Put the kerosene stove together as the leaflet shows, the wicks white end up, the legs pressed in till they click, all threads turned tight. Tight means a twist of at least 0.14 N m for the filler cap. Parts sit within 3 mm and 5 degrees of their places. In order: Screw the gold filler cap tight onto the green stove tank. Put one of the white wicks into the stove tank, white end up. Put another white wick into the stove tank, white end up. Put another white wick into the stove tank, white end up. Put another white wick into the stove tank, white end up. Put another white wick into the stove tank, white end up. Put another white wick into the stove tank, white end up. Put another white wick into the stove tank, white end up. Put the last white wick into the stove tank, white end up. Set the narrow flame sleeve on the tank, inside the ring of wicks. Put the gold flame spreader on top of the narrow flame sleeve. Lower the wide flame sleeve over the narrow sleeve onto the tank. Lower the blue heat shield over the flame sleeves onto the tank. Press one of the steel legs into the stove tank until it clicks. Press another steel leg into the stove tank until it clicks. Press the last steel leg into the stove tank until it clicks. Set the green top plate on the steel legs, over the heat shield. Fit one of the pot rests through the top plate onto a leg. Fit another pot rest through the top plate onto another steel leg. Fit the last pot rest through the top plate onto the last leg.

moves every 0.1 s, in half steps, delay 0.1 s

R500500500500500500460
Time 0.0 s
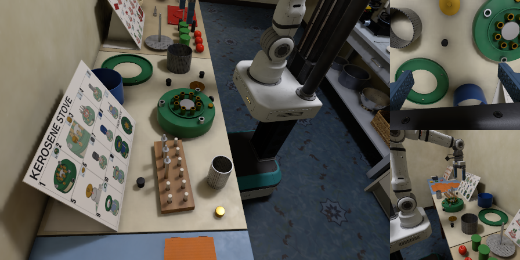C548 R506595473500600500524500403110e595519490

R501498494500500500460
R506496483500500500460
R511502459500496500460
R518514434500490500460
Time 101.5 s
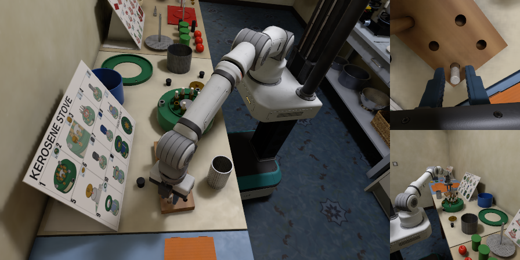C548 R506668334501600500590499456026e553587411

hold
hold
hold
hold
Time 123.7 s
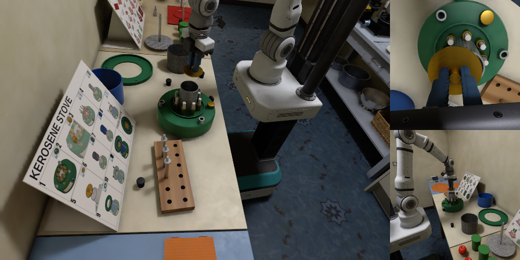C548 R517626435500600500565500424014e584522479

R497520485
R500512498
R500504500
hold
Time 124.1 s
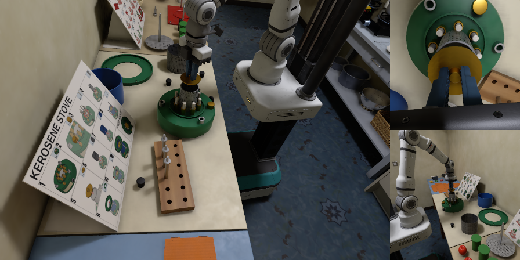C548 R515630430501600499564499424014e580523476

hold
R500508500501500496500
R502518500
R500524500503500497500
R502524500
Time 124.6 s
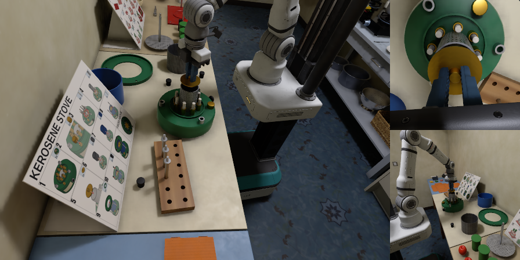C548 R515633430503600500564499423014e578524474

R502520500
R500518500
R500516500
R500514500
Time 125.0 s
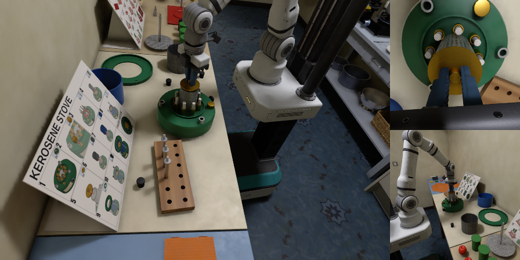C548 R515636430503600501564499424014e576525473

R500508500
hold
hold
R500502500500500500511
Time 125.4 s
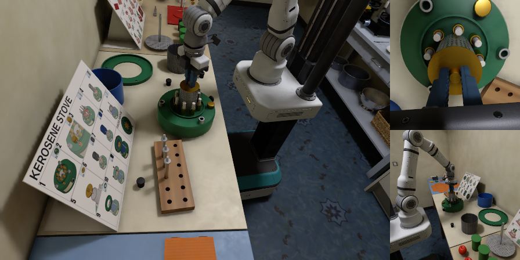C548 R515638430503600501564499424014e575525473

hold
hold
hold
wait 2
R500488500
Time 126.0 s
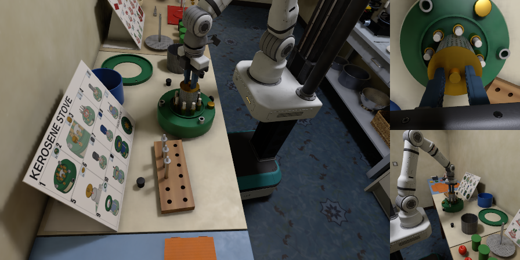C548 R515638430503600501564499424025e575525473

R500476500500500500494
R500468502
R500466508
R498464530500502502500
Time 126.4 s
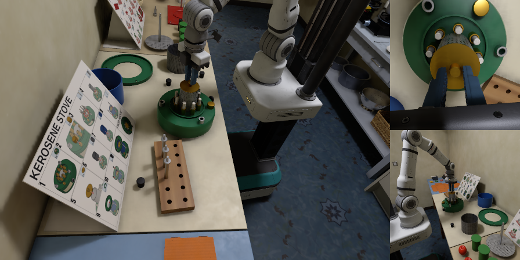C548 R515633430503600501564499424019e577524474

R496464558500504502500
R493480591500510502500
R490498614500516500500
R490512627500520500500
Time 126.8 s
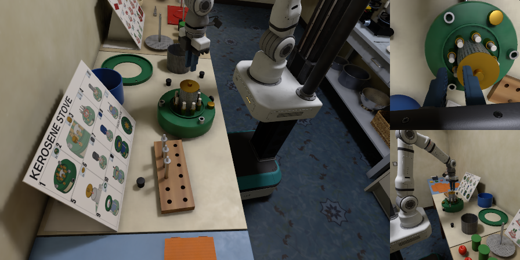C548 R514628448501600500559499419019e584521483

R489516629500520500500
R491520629502520502500
R489520630502520502500
R491520631502520500500
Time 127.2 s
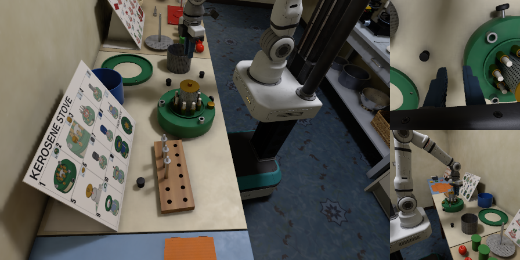C548 R512632474500600499547499412019e586521489

R489524629502520500500
R492530617502518500500
R493536603502516500500
R494540576
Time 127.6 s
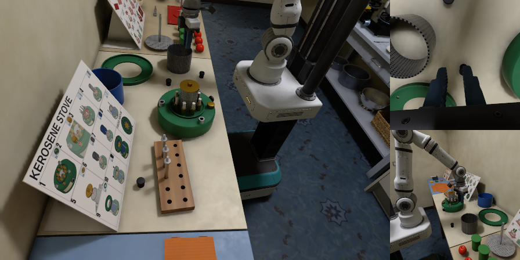C548 R510637496500600498536498407019e584521492

R495544552
R499536526
R500526510
R500512502
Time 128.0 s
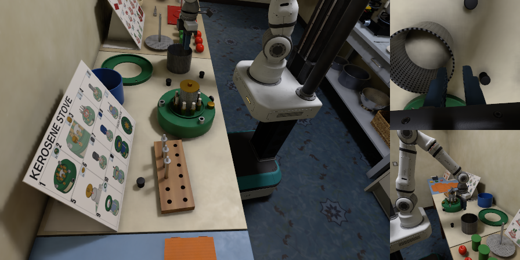C548 R509644505500600499534499406019e577523496

R500504502
hold
R500500500
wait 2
R500508500
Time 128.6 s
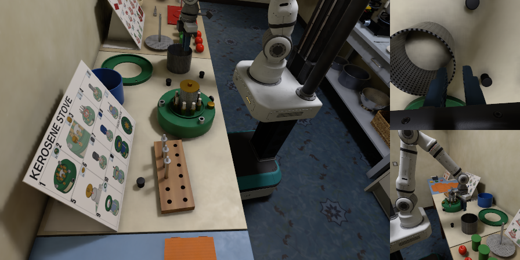C548 R509646505500600499534499406019e575523496

R498520500500502500500
R496536499
R496546499
R496548499
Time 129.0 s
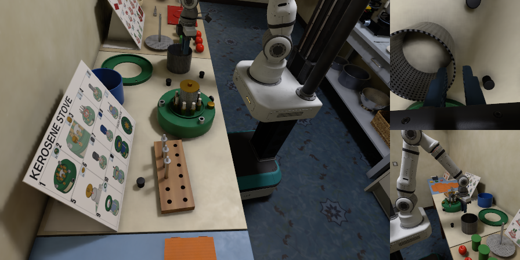C548 R509651505500600499533499406019e572524497

R498544500
R500532500
R500520500
hold
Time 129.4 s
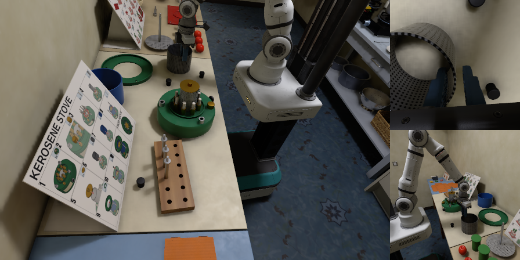C548 R508659505500600499533499406019e564527498

R500502500
hold
R500500500500500500480
hold
hold
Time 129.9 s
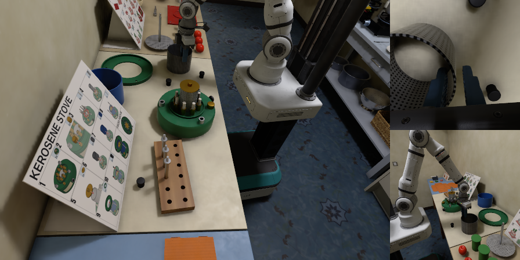C548 R508660505500600499533499406013e563527498

hold
hold
hold
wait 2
R500486500
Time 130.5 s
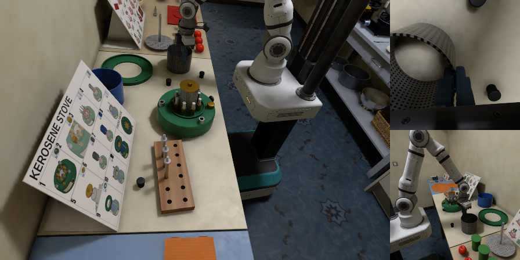C548 R508660505500600499533499406003e563527498

R500470500
R501444496
R502420488502500500500
R503400466
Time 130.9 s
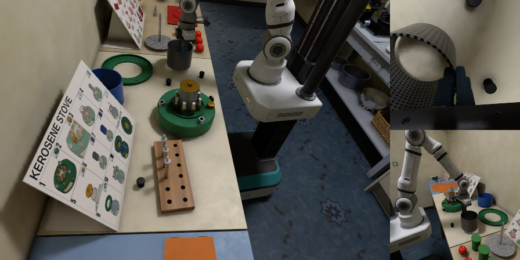C548 R508649504500600499533499406003e572524496

R506394442
R510406416
R514424397
R515440382
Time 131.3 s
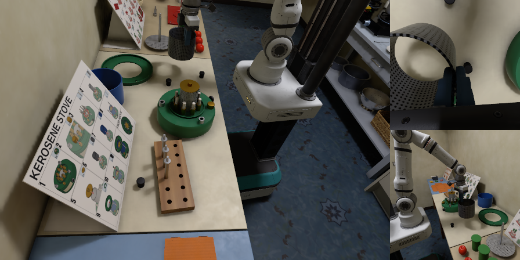C548 R510632491500600500533500406003e585521492

R514450376
R514454374498498500500
R515456372
R517454373
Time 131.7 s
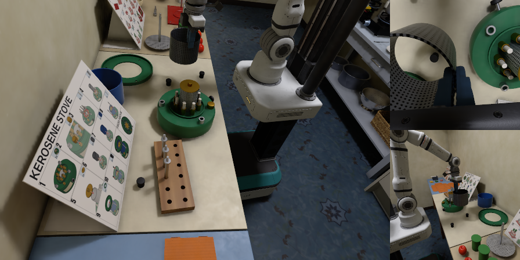C548 R513621466500600500534500406003e592520489

R517456373
R515456372
R515458372
R515464379
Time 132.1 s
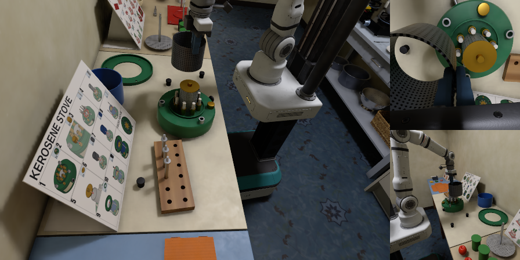C548 R517610437500600500534500406003e590520484

R515476391
R511496410
R508514432
R504524460
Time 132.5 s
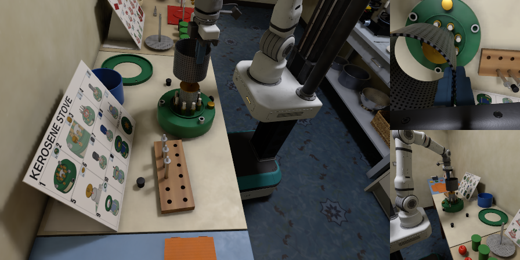C548 R520609419500600500534500406003e586522477

R501522484
R500514498
hold
hold
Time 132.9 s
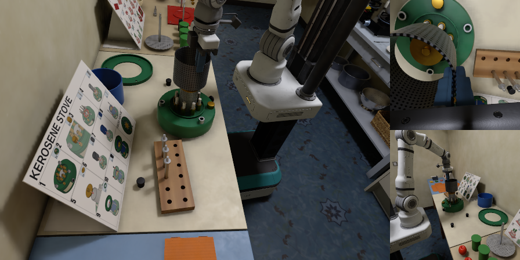C548 R520612417500600500534500406003e584522475

R500498500
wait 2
R502508500
R503520503
R503536503
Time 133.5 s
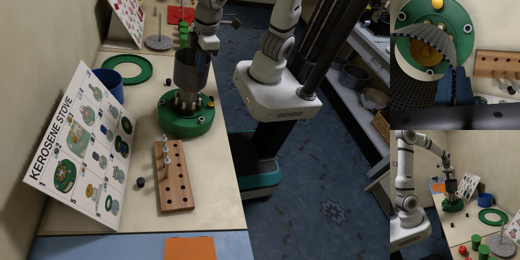C548 R520613417501600500534500406003e584522475

R502548502
R502556500
R502552500
R502538500
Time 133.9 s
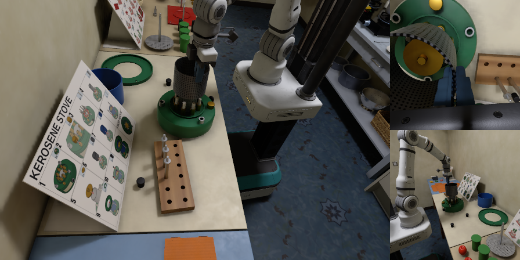C548 R520624417501600500534500406003e581524472

R500524502
hold
R500502500
hold
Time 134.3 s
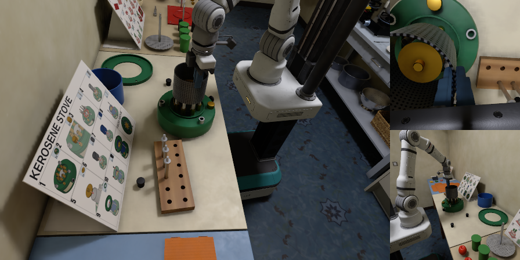C548 R520628417501600500534500406003e580524471

hold
R500508500
R500518500
R500530500
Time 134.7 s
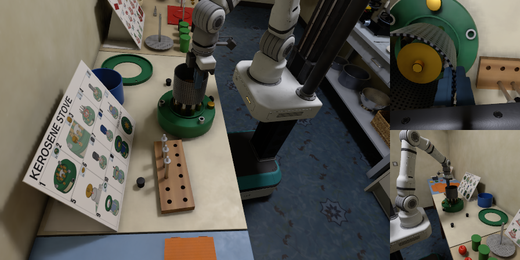C548 R520629417500600500534500406003e580524471

R500532500
R500526500
R500518500
R502518500
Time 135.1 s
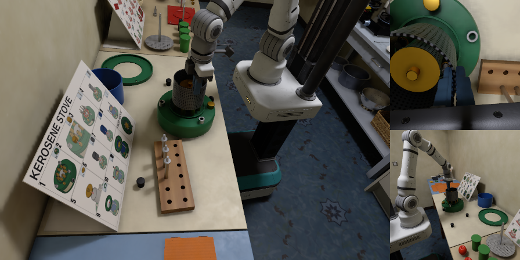C548 R520635417500600500534500406003e577525469

R502522502
R500526502
R500528500
R500526500
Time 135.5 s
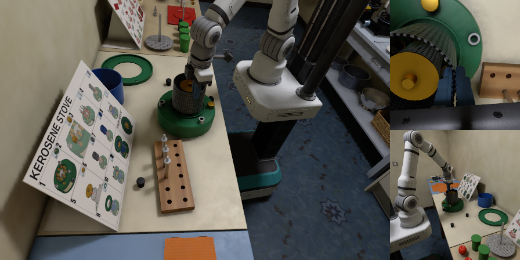C548 R520640417501600500534500406003e576526467

R502518500
R502510500
R500502500
hold
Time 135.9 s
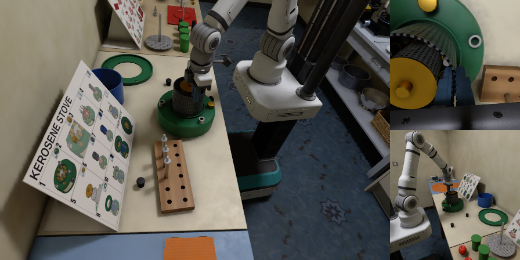C548 R520643417500600500534500406003e574527465

hold
R500500500500500500510
R500500500500500500508
hold
hold
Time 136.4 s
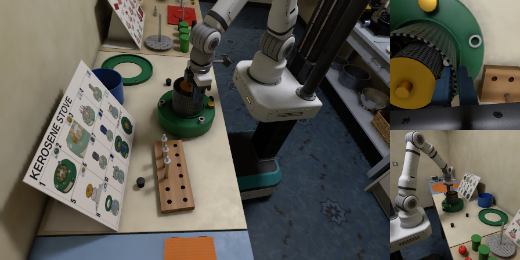C548 R520643417500600500534500406012e574527465

hold
hold
hold
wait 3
R500488500
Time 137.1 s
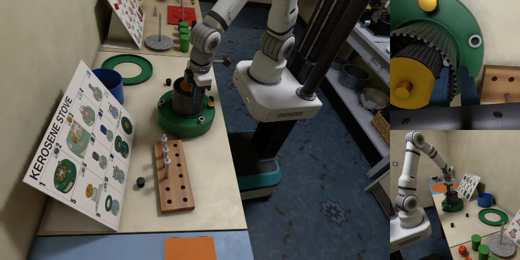C548 R520643417500600500534500406011e574527465

R500476500
R500466500
R496464501500500500509
R476460505
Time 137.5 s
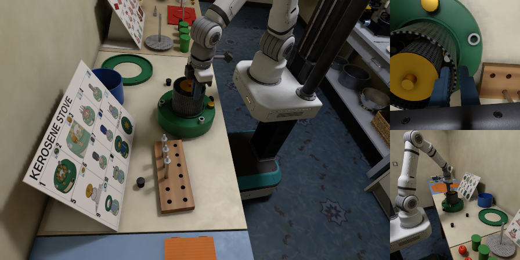C548 R520637417500600500534500406011e576526468

R455458511500496498500
R419468518500488498500
R391486524500478500500
R374500526500470500500
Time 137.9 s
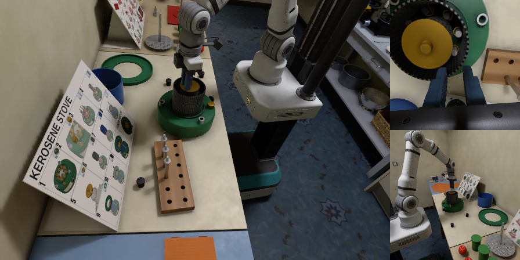C548 R508631419501600500539499408020e573526469

R371508528500468500500
R369512528500468502500
R369512530502470502500
R369512530502470502500
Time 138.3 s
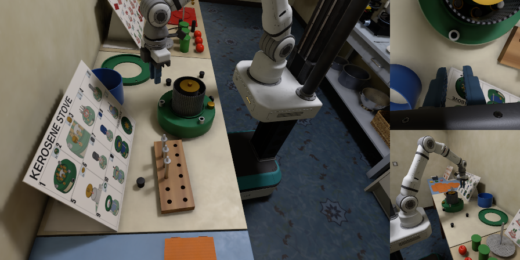C548 R482632425501600499559499419020e557534466

R371514528500470502500
R382522526500470502500
R395528523500474502500
R421536518
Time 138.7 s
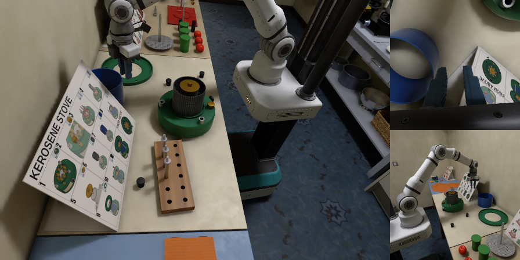C548 R454637431501600500576499435020e535551465

R445540511
R470536506
R487526501
hold
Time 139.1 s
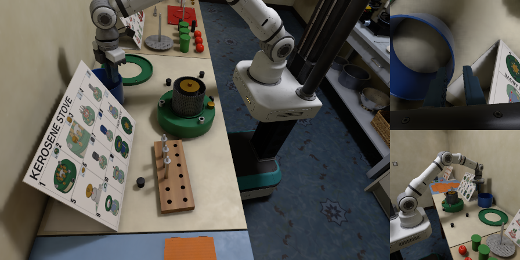C548 R446644433501600500577499436020e528558464

R502502500500498500500
hold
hold
R500500500
hold
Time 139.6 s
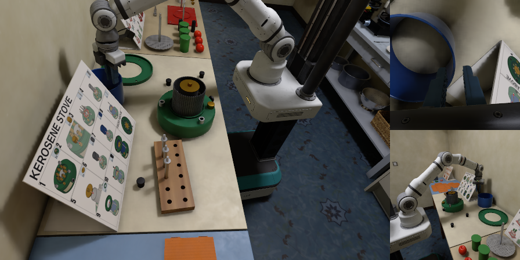C548 R446644433501600500577499437020e528558464

R500502500
R500512500
R502526502500502502500
R502542502
R501552504
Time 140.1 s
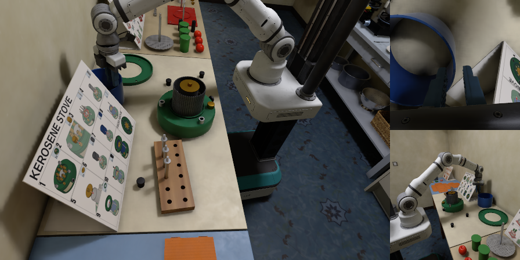C548 R446649433500600499577500436020e528559464

R500546502
R500530500
R500510500
hold
